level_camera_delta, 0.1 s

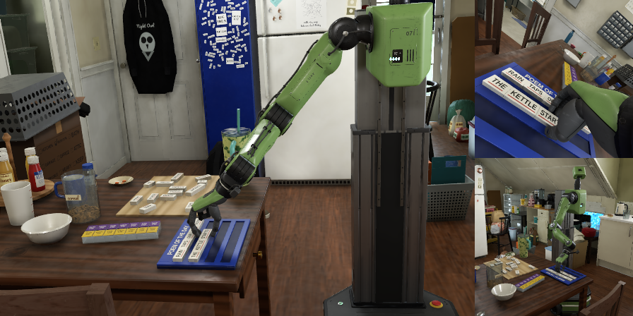R -137 622 1369, -6 100 3, -98 -6 16, 29, tips 15 25 124, 24 68 125, 6 69 125, -10 43 56. Base. Camera 653, -2 28 96, 100 7 0

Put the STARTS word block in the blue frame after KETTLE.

R500498500500500500501t500498501i500500500m500500500r500500500 B500500500
